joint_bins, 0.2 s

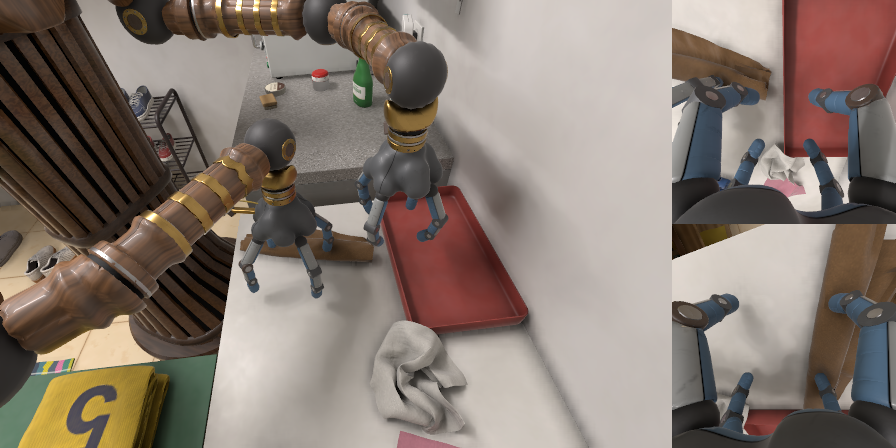R joints 37 79 -94 117 76 -98 22, 584 -113 863, 3 -13 -99, 54 83 -9, 165, tips 0 -92 179, 92 -1 179, 0 92 178, -92 0 179. L joints 15 89 -86 74 87 -94 -52, 781 -8 959, 0 0 -100, 34 94 0, 100, tips 0 60 179, 59 0 179, 0 -59 179, -60 0 179. Torso joints 252. Base. Camera 834 -444 1419, -26 62 -74, 94 33 -5

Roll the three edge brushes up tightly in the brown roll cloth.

125 128 128 127 128 128 128 215 128 128 128 128 128 128 128 128 128 128 128 128 128 128 128 128 128 128 128 130 128 128 128 128 128 128 128 128 128 128 128 128 128 128 128 128
